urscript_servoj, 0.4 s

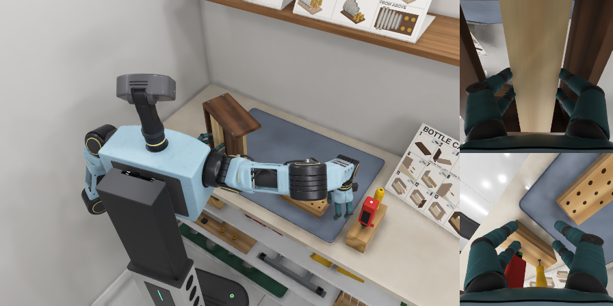R joints 32 127 -67 117 -69 51 140, 254 -537 145, 4 1 -100, 87 50 4, 54, tips 19 -35 131, 19 35 131, -19 36 131, -19 -35 131. L joints -21 19 -31 122 30 -5 -116, 421 -2 154, 79 -61 0, 61 79 0, 62, tips 19 38 130, 19 -41 131, -19 -41 131, -19 38 131. Torso joints 784. Base. Camera -637 -592 1291, 63 32 -71, 38 -92 -8
servoj([0.5533, 2.2198, -1.1620, 2.0436, -1.2097, 0.8837, 2.4434]) # right
rq_move(131) # right
set_thumb([0.019, -0.035, 0.131]) # right
set_index([0.019, 0.035, 0.131]) # right
set_middle([-0.019, 0.036, 0.131]) # right
set_ring([-0.019, -0.035, 0.131]) # right
servoj([-0.3715, 0.3264, -0.5350, 2.1358, 0.5296, -0.0885, -2.0302]) # left
rq_move(112) # left
set_thumb([0.019, 0.038, 0.130]) # left
set_index([0.019, -0.041, 0.131]) # left
set_middle([-0.019, -0.041, 0.131]) # left
set_ring([-0.019, 0.038, 0.131]) # left
set_torso([0.784])
set_base([0.000, 0.000, 0.0000])

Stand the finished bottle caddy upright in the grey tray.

servoj([0.5512, 2.2154, -1.1577, 2.0396, -1.2106, 0.8869, 2.4454]) # right
rq_move(132) # right
set_index([0.019, 0.036, 0.132]) # right
servoj([-0.2077, 0.4767, -0.6008, 2.0868, 0.6365, -0.0660, -1.9533]) # left
rq_move(146) # left
set_thumb([0.019, -0.001, 0.117]) # left
set_index([0.019, 0.017, 0.103]) # left
set_middle([-0.019, 0.017, 0.104]) # left
set_ring([-0.019, -0.017, 0.104]) # left
set_base([0.000, 0.000, -0.0001])
